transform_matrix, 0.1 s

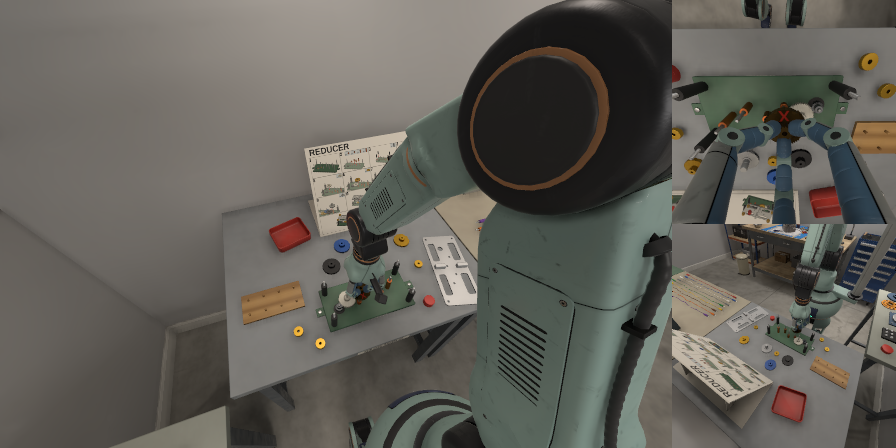R 344 80 102, -1 0 -100, 38 93 0, 11, tips 0 -13 146, 12 7 146, -11 6 147. Base. Camera 46 197 715, 65 -11 -76, -17 -99 0
matrix: -0.927 0.376 -0.005 0.344 0.376 0.927 0.003 0.080 0.006 0.000 -1.000 0.102; gripper: 0.011; thumb: 0.000 -0.013 0.146; index: 0.012 0.007 0.146; middle: -0.011 0.006 0.147
base: 0.000 0.000 0.000

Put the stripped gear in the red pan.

matrix: -0.927 0.376 -0.005 0.364 0.376 0.927 0.003 0.093 0.006 0.001 -1.000 0.110; gripper: 0.000; thumb: 0.000 -0.001 0.140; index: -0.003 -0.002 0.136; middle: 0.005 -0.003 0.136
